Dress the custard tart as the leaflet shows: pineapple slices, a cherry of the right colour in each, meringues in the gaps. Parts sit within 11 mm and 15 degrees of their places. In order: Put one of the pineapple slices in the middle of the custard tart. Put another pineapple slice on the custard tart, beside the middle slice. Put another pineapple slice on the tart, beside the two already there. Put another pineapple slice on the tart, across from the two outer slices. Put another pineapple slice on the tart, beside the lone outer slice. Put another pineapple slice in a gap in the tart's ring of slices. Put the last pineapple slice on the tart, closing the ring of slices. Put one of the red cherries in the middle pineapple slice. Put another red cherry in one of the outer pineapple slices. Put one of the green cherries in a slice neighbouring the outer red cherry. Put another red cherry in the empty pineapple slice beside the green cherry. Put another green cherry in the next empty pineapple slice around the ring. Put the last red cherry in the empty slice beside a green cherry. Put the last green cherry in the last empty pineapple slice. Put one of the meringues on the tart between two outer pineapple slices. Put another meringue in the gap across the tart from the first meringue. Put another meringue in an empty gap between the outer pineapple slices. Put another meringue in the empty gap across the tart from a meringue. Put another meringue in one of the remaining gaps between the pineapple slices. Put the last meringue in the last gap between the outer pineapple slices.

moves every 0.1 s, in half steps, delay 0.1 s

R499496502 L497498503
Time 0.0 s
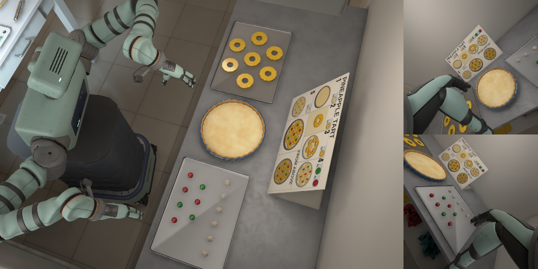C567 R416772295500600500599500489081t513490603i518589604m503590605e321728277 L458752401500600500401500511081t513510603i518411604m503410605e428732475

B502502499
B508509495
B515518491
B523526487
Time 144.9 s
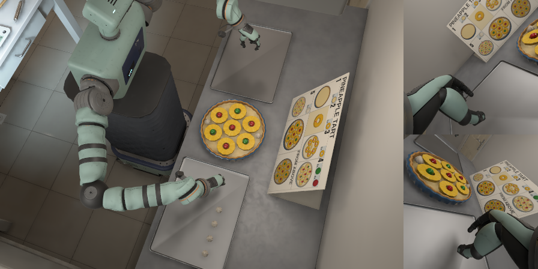C567 R487808323500600501590500544019t512517605i513561605m506536562e394756308 L524790464500600500405500532024t513486605i513435606m505463562e482728542

R506516423497526500500
R504518447498520499500
R504518467498514499500
R501510486
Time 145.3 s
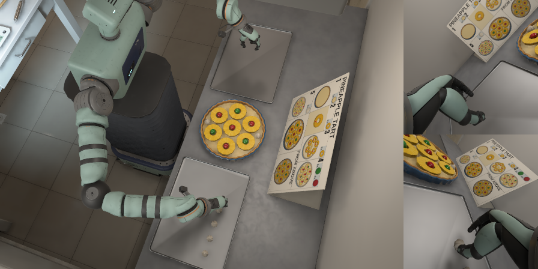C567 R488812308500600501596500528019t512517605i513561605m506536562e395757308 L524790464500600500405500532024t513486605i513435606m505463562e482728542

hold
hold
hold
R499512502t501503500i500497500
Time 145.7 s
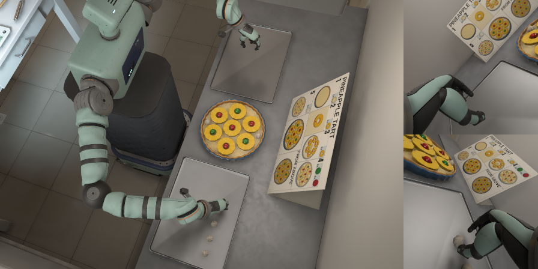C567 R489813306500600500596500526019t512517605i513561605m506536562e395758308 L524790464500600500405500532024t513486605i513435606m505463562e482728542

R500528503t501505500i500495500
R500530503t500505500i500495500
R499522502t500505500i500495500
R496510502t500504500i500495500
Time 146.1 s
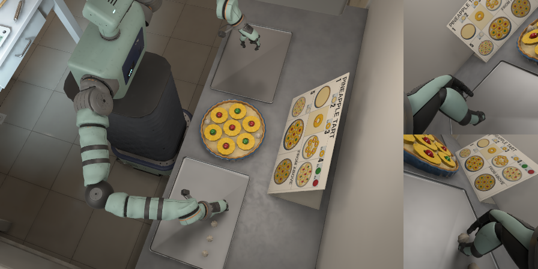C567 R489819307500600500596500526012t513522605i513557605m506536562e396761309 L524790464500600500405500532024t513486605i513435606m505463562e482728542

Rt500499500i500497500
R499498502t500502499i500497499m500500499
Rm500500498
Rt500505499i500496499
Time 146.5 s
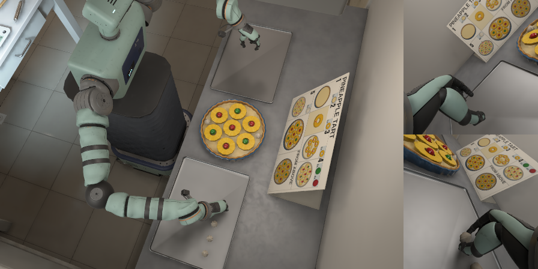C567 R489820307500600500596500526011t513522604i513555605m506536562e396762309 L524790464500600500405500532024t513486605i513435606m505463562e482728542

R499494502m500500498
R497480500
R498466506
R500458526500502500500
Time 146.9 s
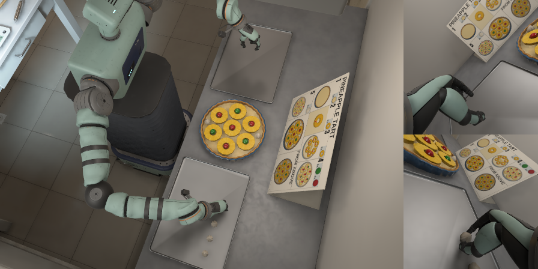C567 R489818307500600500596500526010t512523604i512555605m506537560e396761309 L524790464500600500405500532024t513486605i513435606m505463562e482728542

R502458548
R505464573
R508472592
R506480600500502500500
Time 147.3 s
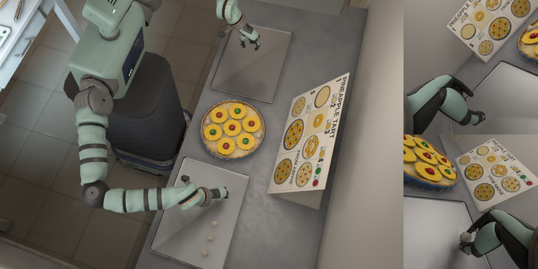C567 R490811316500600500597500525010t512523604i512555605m506537559e395756308 L524790464500600500405500532024t513486605i513435606m505463562e482728542

R506482603
R508484602
R508488602
R506492603502502501500
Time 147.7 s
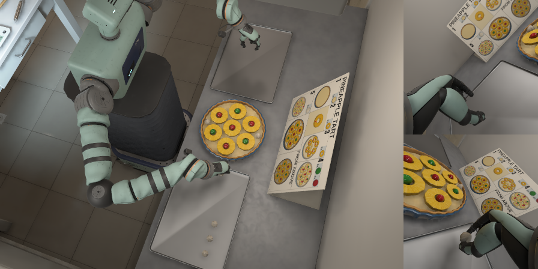C567 R492807341500600499597500524010t512523604i512555605m506537559e400756309 L524790464500600500405500532024t513486605i513435606m505463562e482728542

R508490602
R508492602
R505494602501502498500
R505494602
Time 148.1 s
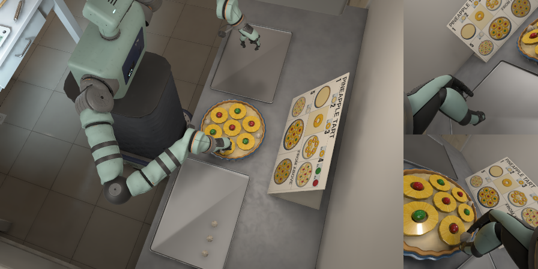C567 R494806363500600499597500523010t512523604i512555605m506537559e411761312 L524790464500600500405500531024t513486605i513435606m505463562e482728542

R508496602
R508498602
R506500600502502501500
R505502602
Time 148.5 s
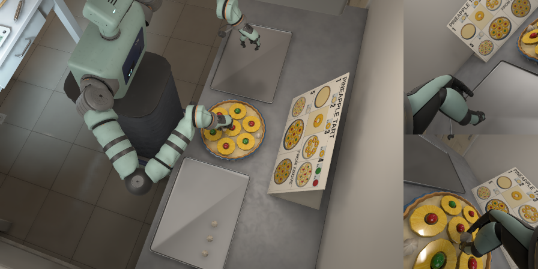C567 R496806386500600500598500522010t512523604i512555605m506537559e425767320 L524790464500600500405500531024t513486605i513435606m505463562e482728542

R506504600
R505506589
R504508575501502498500
R503512554
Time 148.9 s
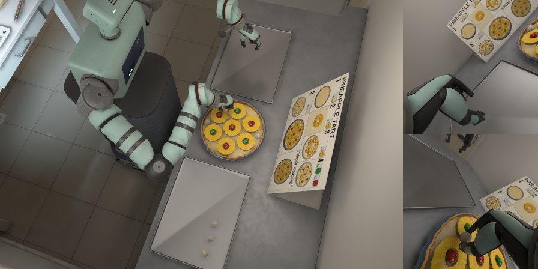C567 R497808406499600500598501521010t512523604i512555605m506537559e440772334 L524790465500600500405500532024t513486605i513435606m505463562e482728542

R501512534
R497508516
hold
hold
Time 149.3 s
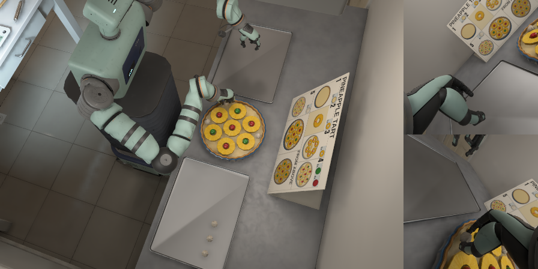C567 R498810413500600500598500520010t512523604i512555605m506537559e444775340 L524790465500600500405500532024t513486605i513435606m505463562e482728542

hold
hold
R498496499498500499500
R498496496
R498496496500500500500
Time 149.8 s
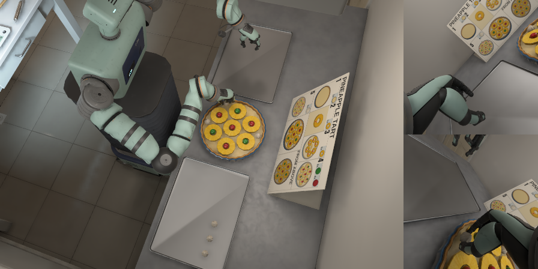C567 R498810413500600500598500521010t512523604i512555605m506537559e444775340 L524790465500600500405500532024t513486605i513435606m505463562e482728542

hold
hold
R497510500
R497522500
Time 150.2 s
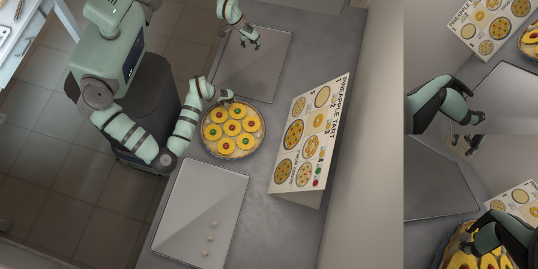C567 R498811413500600500598500520010t512523604i512555605m506537559e444775340 L524790465500600500405500532024t513486605i513435606m505463562e482728542

R496524499
R497518497
R498508499
hold
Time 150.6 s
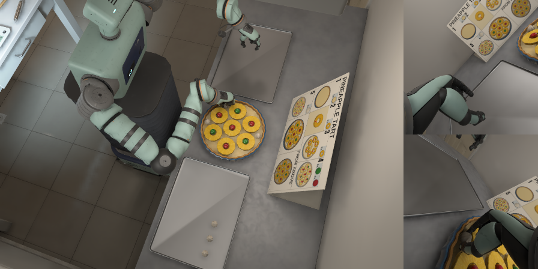C567 R498816413500600500598500521010t512523604i512555605m506537559e442778340 L524790465500600500405500532024t513486605i513435606m505463562e482728542

hold
R497498500t501502500i501497500
R497500500t500501500i500499500
Rt500499500i500501500
Rt500499500i500502500
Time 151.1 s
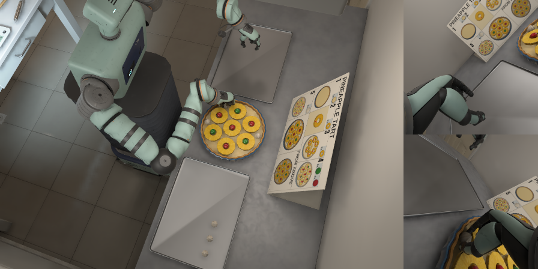C567 R498816413500600500598500520011t512522605i513555606m506537559e442778341 L524790465500600500405500532024t513486605i513435606m505463562e482728542

Rt500498500i500503500
R498496499t500498500i500504500
R498478499t500495500i500506500
R497458495t500496500
R493456474500502500500t500498500m500500501
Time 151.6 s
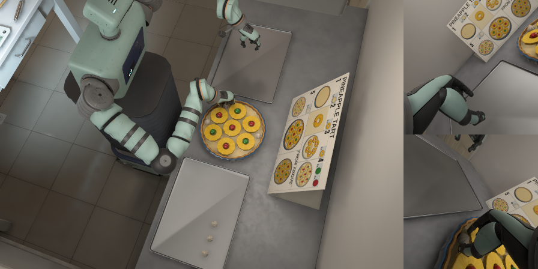C567 R498813413500600500598500520017t512518605i513560605m506537559e443777340 L524790465499600500405500532024t513486605i513435606m505463562e482728542

R490462448m500500502
R489474422500504500500
R487482405500504500500m500500502
R487488399499504502500
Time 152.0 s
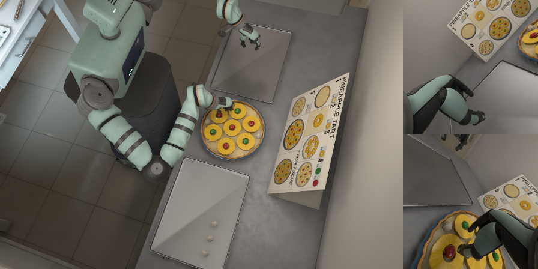C567 R497807402500600500598500519019t512517605i513561605m506536561e438772332 L524790465500600500405500532024t513486605i513435606m505463562e482728542

R488490397499504502500
R488494397500504500500
R487496399500506500500
R485498398
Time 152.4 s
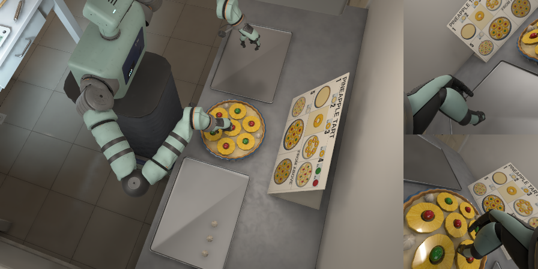C567 R494805377500600500599500515019t512517605i513561605m506536562e423766319 L524790464500600500405500532024t513486605i513435606m505463562e482728542

R487498399500504500500
R487500399500504500500
R487500399500504500500
R487500399500506500500
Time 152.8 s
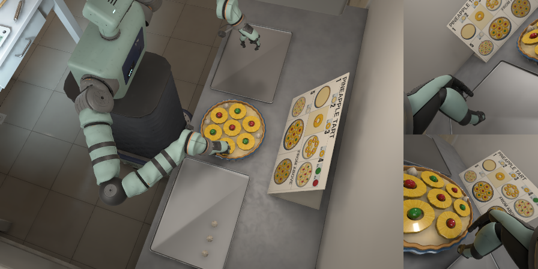C567 R491805354500600500599500512019t512517605i513561605m506536562e408760311 L524790464500600500405500532024t513486605i513435606m505463562e482728542

R487502399
R487504399497504500500
R487504399498506499500
R487506399500506500500
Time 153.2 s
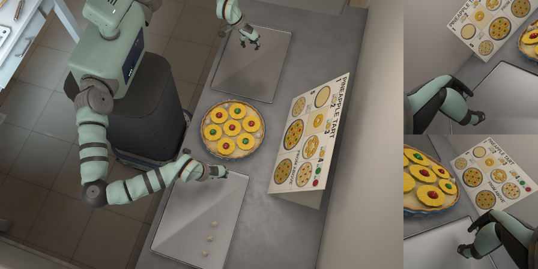C567 R489806332500600500600500509019t512517605i513561605m506536562e396754308 L524790464500600500405500532024t513486605i513435606m505463562e482728542

R487506399
R488508400498504499500
R487510402498506499500
R488512413
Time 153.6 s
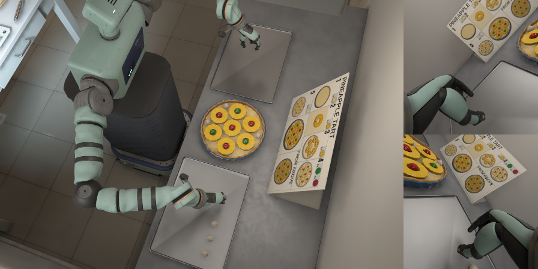C567 R486809310500600501600500506019t512517605i513561605m506536562e391751307 L524790464500600500405500532024t513486605i513435606m505463562e482728542

R490512427497502500500
R492514447497502500500
R494514467
R497508485500502500500
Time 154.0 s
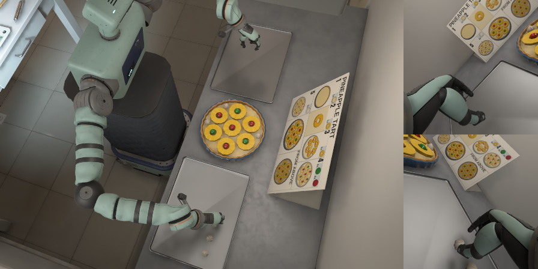C567 R484812295500600500600500504019t512517605i513561605m506536562e391754307 L524790464500600500405500532024t513486605i513435606m505463562e482728542

hold
hold
hold
hold
hold
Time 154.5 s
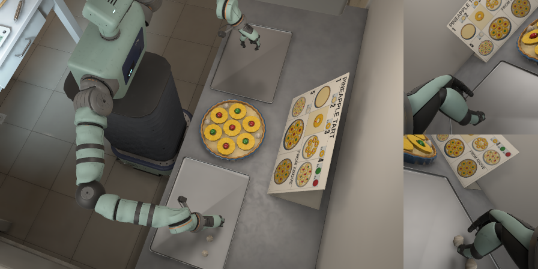C567 R484813294500600500600500503019t512517605i513561605m506536562e391755308 L524790464500600500405500532024t513486605i513435606m505463562e482728542

R499496504
hold
hold
hold
R497512503t500506500i500495500
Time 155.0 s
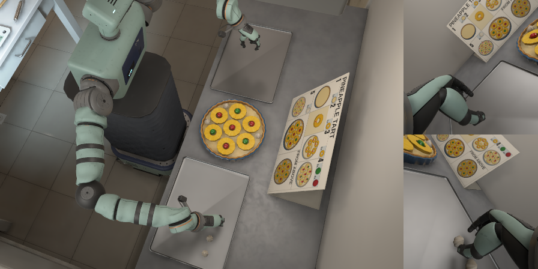C567 R484813294500600500600500503019t512517605i513561605m506536562e391755308 L524790464500600500405500532024t513486605i513435606m505463562e482728542

R497526503
R497528500i500495500
R497522500t500505500i500494500
R499510502t500504500i500494500
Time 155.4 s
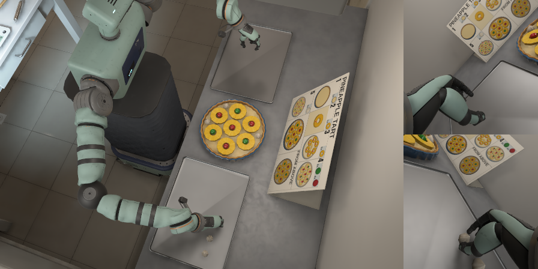C567 R484819294500600501600500503011t512523605i513557606m506536562e392758308 L524790464500600500405500532024t513486605i513435606m505463562e482728542

Rt500501499i500498499
Rt501502499i501497499m500500499
Rm500500498
Ri500498499
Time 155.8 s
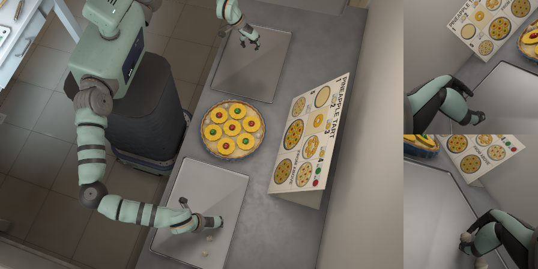C567 R484820294500600500600500503010t513523604i513555605m506536562e392759308 L524790464500600500405500532024t513486605i513435606m505463562e482728542

R499494502m500500498
R499480502
R499464504
R505456522498498499500
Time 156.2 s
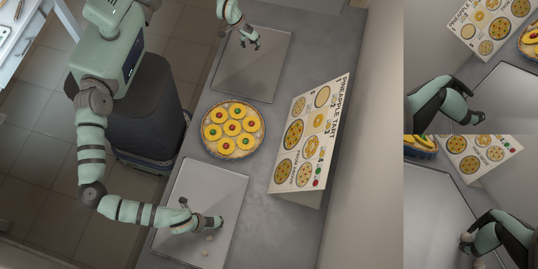C567 R484818294500600500600500503011t513523604i513555605m506537560e392758308 L524790464500600500405500532024t513486605i513435606m505463562e482728542

R512454543498496499500
R521460566500494500500
R529468585502494501500
R532476593502494501500
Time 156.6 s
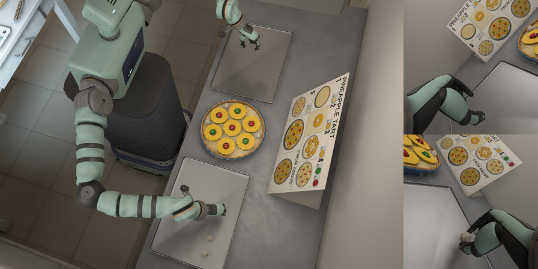C567 R488809305500600500600500506011t513523604i513555605m506537559e392753308 L524790464500600500405500532024t513486605i513435606m505463562e482728542

R532482593500494500500
R533486596500492500500t499503500
R533488596500492500500
R531492595500492500500
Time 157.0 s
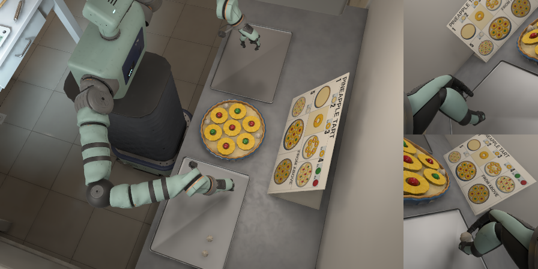C567 R496806326500600500599500511011t513523605i513555605m506537559e399755308 L524790464500600500405500531024t513486605i513435606m505463562e482728542

R531496595501494498500
R530498596501494498500
R531500595500492500500
R529506585500494500500
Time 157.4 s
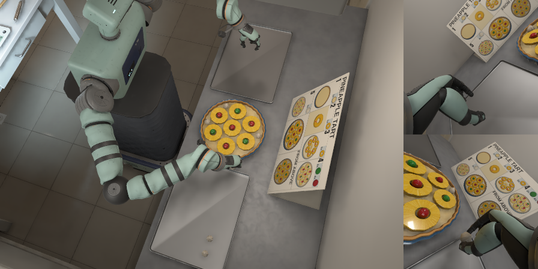C567 R503806346500600500599500516010t512523605i512556605m506537559e411760312 L524790464500600500405500531024t513486605i513435606m505463562e482728542

R523510570500496500500
R515514551501496498500
R508516532501496498500
R501510514
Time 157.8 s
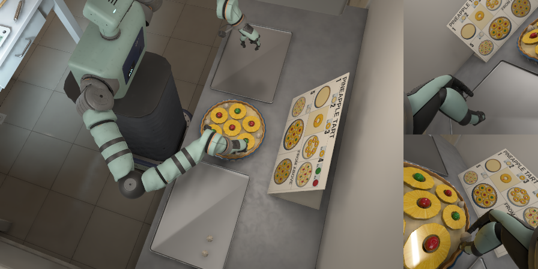C567 R508809360500600500598500520010t512523605i512556605m506537559e421765317 L524790465500600500405500532024t513486605i513435606m505463562e482728542

R499500504
hold
hold
R498510499
R498522499
